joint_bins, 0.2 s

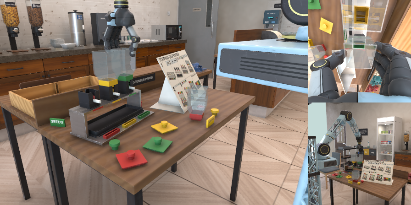R joints -1 35 22 100 -18 47 9, 713 200 305, 2 0 -100, 92 38 2, 74, tips 0 -50 175, 30 48 178, 0 47 178, -30 47 178. Torso joints 614. Base. Camera -181 686 409, 76 -56 -33, -59 -80 -1

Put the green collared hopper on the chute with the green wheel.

129 129 128 128 129 128 126 98 128 128 128 128 128 128 128 128 128 128 128 128 128 128 128 128
